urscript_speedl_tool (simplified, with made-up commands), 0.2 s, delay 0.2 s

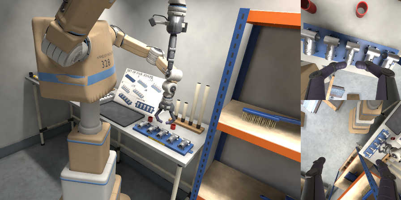R 82 130 674, 0 100 0, 6 0 100, 126, tips 0 -74 146, 0 74 147. L 142 569 999, 0 100 0, 95 0 -32, 19, tips 0 18 130, 0 -17 131. Base. Camera 670, 4 39 92, 99 -10 0

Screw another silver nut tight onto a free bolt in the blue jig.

right: speedl(in_tool([0.002, -0.002, -0.002, 0.00, 0.00, 0.00]), a=5)
right: rq_move(0)
right: set_thumb([0.000, 0.000, 0.000])
right: set_index([0.000, 0.000, 0.000])
left: speedl(in_tool([-0.002, 0.000, -0.001, 0.01, 0.01, 0.00]), a=5)
left: rq_move(218)
left: set_thumb([0.000, 0.000, 0.000])
left: set_index([0.000, 0.000, 0.000])
set_base([-0.106, 0.075, -0.01])
